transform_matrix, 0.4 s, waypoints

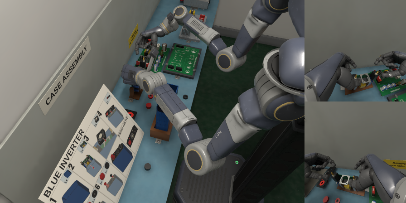R 534 -220 168, 7 73 -68, 100 -5 5, 24, tips 15 19 124, 15 74 126, 7 44 74, -10 40 66, -22 39 60. L 533 -110 168, 7 -73 -68, -100 -5 -5, 24, tips 15 -19 124, 15 -74 126, 7 -43 75, -10 -40 66, -21 -39 59. Base. Camera 253 622 950, 16 -59 -79, -96 -29 2
right matrix: 0.002 0.997 0.071 0.534 0.681 -0.054 0.730 -0.220 0.732 0.047 -0.679 0.168; gripper: 0.024; thumb: 0.015 0.019 0.124; index: 0.015 0.074 0.126; middle: 0.007 0.044 0.074; ring: -0.010 0.040 0.066; little: -0.022 0.039 0.060
left matrix: -0.002 -0.998 0.070 0.533 -0.679 -0.050 -0.733 -0.110 0.734 -0.049 -0.677 0.168; gripper: 0.024; thumb: 0.015 -0.019 0.124; index: 0.015 -0.074 0.126; middle: 0.007 -0.043 0.075; ring: -0.010 -0.040 0.066; little: -0.021 -0.039 0.059
base: 0.000 0.000 0.000

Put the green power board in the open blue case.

right matrix: 0.002 0.997 0.071 0.534 0.681 -0.054 0.730 -0.219 0.732 0.047 -0.679 0.124; thumb: 0.015 0.019 0.125; index: 0.015 0.074 0.125; little: -0.021 0.039 0.060
left matrix: 0.000 -0.998 0.067 0.534 -0.688 -0.049 -0.724 -0.109 0.726 -0.046 -0.686 0.124; little: -0.021 -0.039 0.060
